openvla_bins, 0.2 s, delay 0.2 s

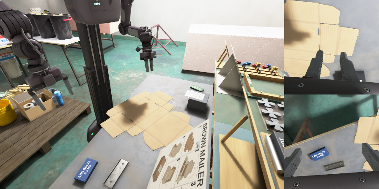R -349 19 592, 17 83 53, 61 -51 61, 110. L 53 -172 991, 14 95 30, 73 -30 61, 30. Base. Camera 605, 0 -83 -56

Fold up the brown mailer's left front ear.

147 138 154 123 133 115 255 128 128 128 128 128 128 71 128 128 128
